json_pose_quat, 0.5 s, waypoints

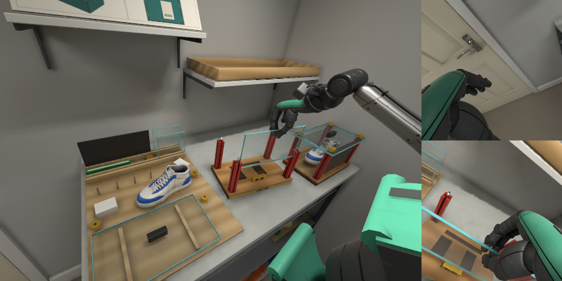R 337 -556 241, 9 0 -100, 94 -34 8, 0, tips 15 39 124, 24 53 125, 6 53 125, -10 43 56, -22 42 51. L 445 286 370, 0 1 -100, -100 0 0, 96, tips 15 12 123, 21 -106 124, 4 -106 125, -13 -107 122, -28 -104 102. Base. Head -42 26. Camera 128 -61 491, 61 -60 -52, -66 -75 9
{"right": {"position": [0.337, -0.556, 0.241], "rotation": [0.023, 0.816, 0.576, 0.037], "gripper": 0.000, "thumb": [0.015, 0.039, 0.124], "index": [0.024, 0.053, 0.125], "middle": [0.006, 0.053, 0.125], "ring": [-0.010, 0.043, 0.056], "little": [-0.022, 0.042, 0.051]}, "left": {"position": [0.445, 0.286, 0.370], "rotation": [0.002, -0.708, 0.706, 0.002], "gripper": 0.096, "thumb": [0.015, 0.012, 0.123], "index": [0.021, -0.106, 0.124], "middle": [0.004, -0.106, 0.125], "ring": [-0.013, -0.107, 0.122], "little": [-0.028, -0.104, 0.102]}, "base": [0.000, 0.000, 0.000], "head": [-0.728, 0.451]}

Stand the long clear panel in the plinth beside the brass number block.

{"right": {"position": [0.336, -0.556, 0.153], "thumb": [0.015, 0.048, 0.121], "index": [0.023, 0.049, 0.123], "middle": [0.006, 0.049, 0.123], "ring": [-0.010, 0.044, 0.056], "little": [-0.021, 0.042, 0.051]}, "left": {"position": [0.445, 0.286, 0.371]}}
